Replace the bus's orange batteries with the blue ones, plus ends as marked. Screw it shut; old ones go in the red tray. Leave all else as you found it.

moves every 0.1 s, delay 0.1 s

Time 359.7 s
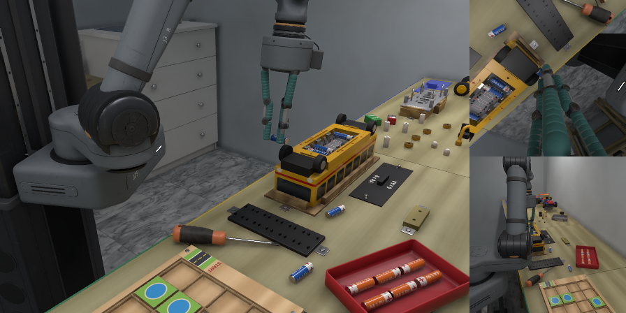C525 R526574442491599488440485421022e485488419

R551499536497500501500
R547503534498501501500
R542507530499502500500
R532513522499502500500
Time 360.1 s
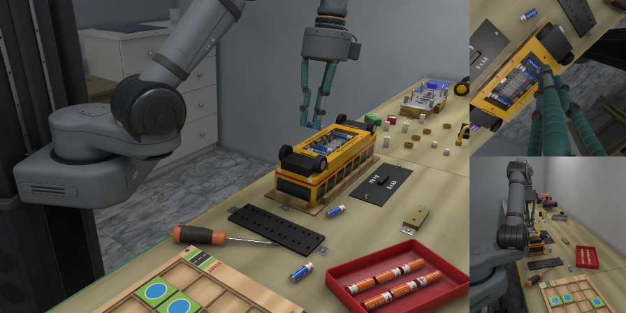C525 R547573457487598484440480423022e507499437

R523516515
R513516508500501499500
R506513504
R502507501
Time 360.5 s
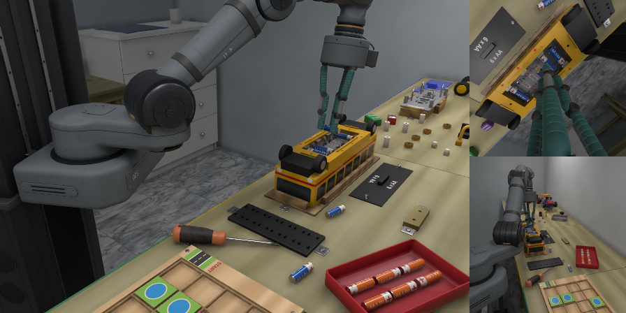C525 R557579464487598484438479425022e517508447

hold
hold
hold
R500503499
R499506499
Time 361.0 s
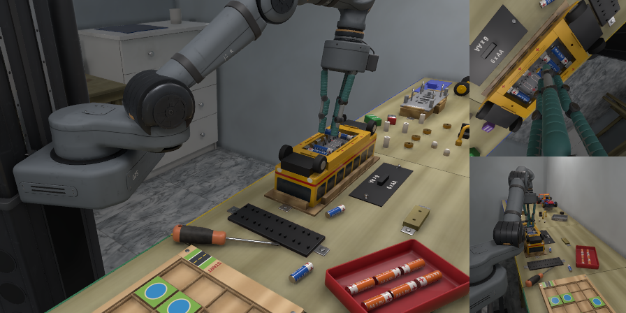C525 R558581464487598484438479424022e517508447

R499510500
R500512500
R500511500e502508498
R500509500
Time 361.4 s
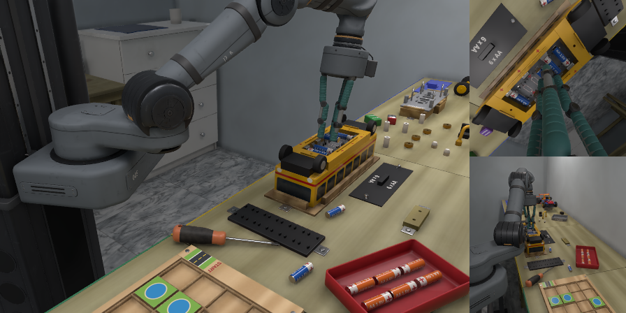C525 R557585464487598484438479424022e517510446

R500507500
R500507500
R500507500
R500506500500501501510
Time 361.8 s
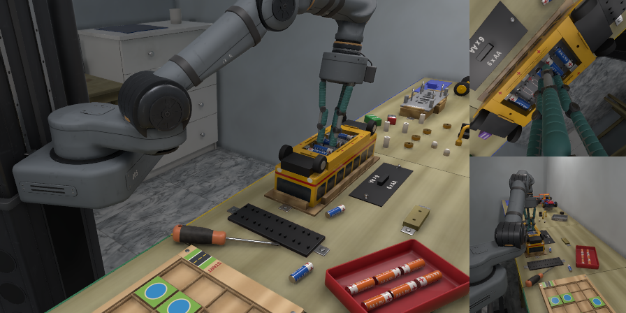C525 R558588464487598484438480424022e517512446

R500503500500500501506
R500502500500500500500
hold
hold
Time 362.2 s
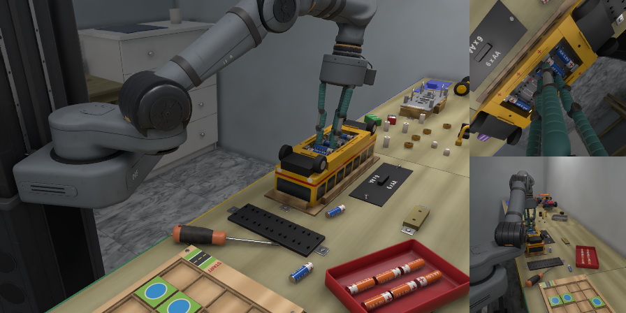C525 R557588464487598484438479425028e517512446

hold
R501498500
R501493500
R501490501502500498500
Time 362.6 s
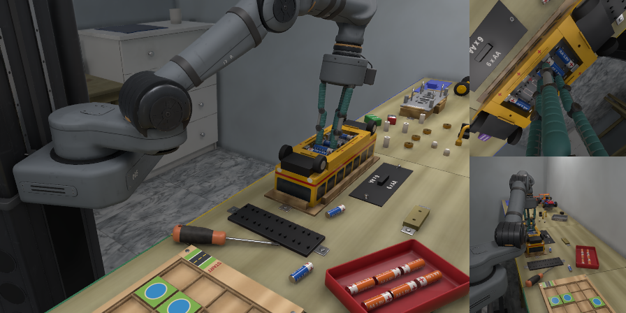C525 R558587464487598484438479425028e517512446

R501489502505500496472
R501493500508500494500
R501497499510500493500
R500499499509500493500
